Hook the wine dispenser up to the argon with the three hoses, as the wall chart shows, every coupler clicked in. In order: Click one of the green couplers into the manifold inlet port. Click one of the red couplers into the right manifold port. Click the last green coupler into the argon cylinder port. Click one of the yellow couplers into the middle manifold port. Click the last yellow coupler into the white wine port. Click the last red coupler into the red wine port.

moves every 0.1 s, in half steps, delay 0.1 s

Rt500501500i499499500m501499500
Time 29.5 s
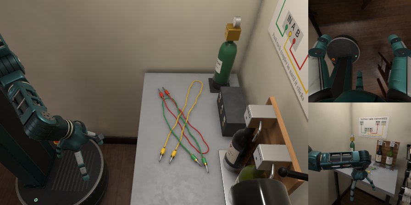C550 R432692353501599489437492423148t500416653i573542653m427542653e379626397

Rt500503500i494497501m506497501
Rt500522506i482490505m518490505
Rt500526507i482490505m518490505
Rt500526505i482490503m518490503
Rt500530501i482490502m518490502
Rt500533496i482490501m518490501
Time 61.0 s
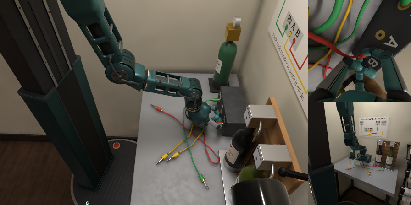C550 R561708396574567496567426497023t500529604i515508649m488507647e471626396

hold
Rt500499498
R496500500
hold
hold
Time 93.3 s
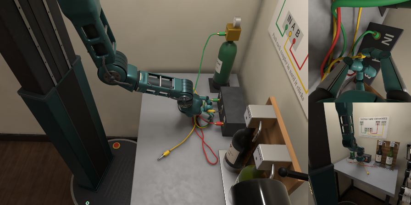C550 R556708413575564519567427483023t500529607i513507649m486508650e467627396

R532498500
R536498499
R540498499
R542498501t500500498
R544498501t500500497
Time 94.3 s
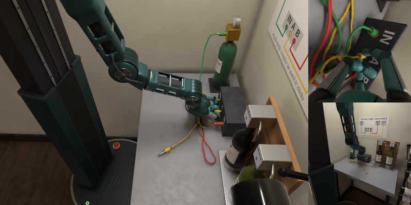C550 R561708413574564519567428483023t500529604i513507648m487508649e473626396

R496498502
R494498500
Rt500500503
Rt500499500
hold
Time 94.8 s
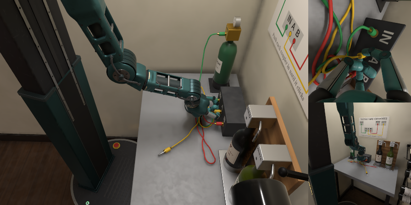C550 R561707413575564519567427483023t500529605i513507649m486508649e472626396

Ri503502499m498501499
Ri507504499m493504499
hold
Rt500501501i507504498m493504498
Ri508504502m492504502
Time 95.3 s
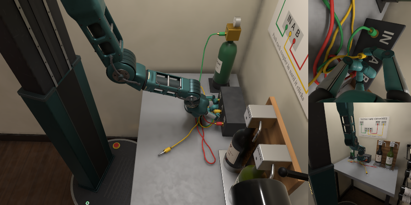C550 R560707413574564519567427483032t500528604i519511648m481511648e471626396

Rt500501502i505503504m495503504
Ri501501503m499501503
Ri500500502m501499502
Rt500500501
Ri500500501m501500501
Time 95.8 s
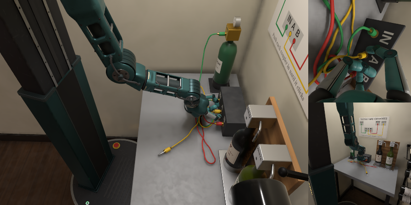C550 R561707413574564519567427483040t500530606i524514651m476514651e471626396

hold
hold
R494494498
R484484495500504500500
R471474492498518500500
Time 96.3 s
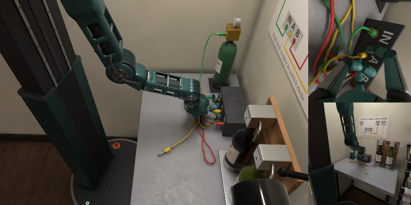C550 R560707413575564519567427483040t500530607i524514652m476514652e469627396

R461468491496536500500
R457470485496550500500
R456478479494558502500
R458486473494562504500
R460492469494562504500
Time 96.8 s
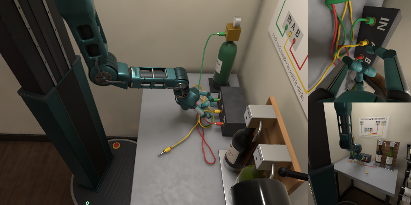C550 R549700408574566487557427462040t500530607i524514652m476514652e454628396

R460496467496562504500
R460498467496562504500
R459500465496562504500
R461500465496562506500
R461498465499562508500
